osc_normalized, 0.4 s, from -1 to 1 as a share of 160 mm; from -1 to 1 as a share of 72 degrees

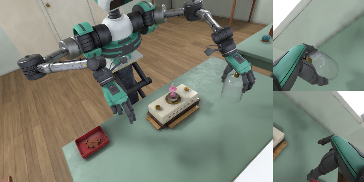R 515 -269 184, 0 0 -100, 100 0 0, 96, tips 15 -12 123, 24 102 126, 6 106 126, -10 40 66, -22 39 60. L 699 184 162, 0 0 -100, -100 0 0, 80, tips 15 1 124, 21 -93 125, 4 -93 126, -12 -88 122, -27 -90 109. Base. Camera 966 -426 674, -68 35 -64, 56 81 -16

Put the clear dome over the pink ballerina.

[0.000, 0.000, 0.000, 0.000, 0.003, 0.000, -1.00, 0.000, 0.000, 0.000, 0.000, 0.000, 0.000, 0.000, 0.000, 0.000, 0.000, 0.000, 0.000, 0.000, 0.000, 0.000, -0.341, -0.362, 0.298, 0.000, 0.000, 0.000, -0.35, 0.000, 0.000, 0.000, 0.000, 0.000, 0.000, 0.000, 0.000, 0.000, 0.000, 0.000, 0.000, 0.000, 0.000, 0.000, 0.000, 0.000, 0.000]
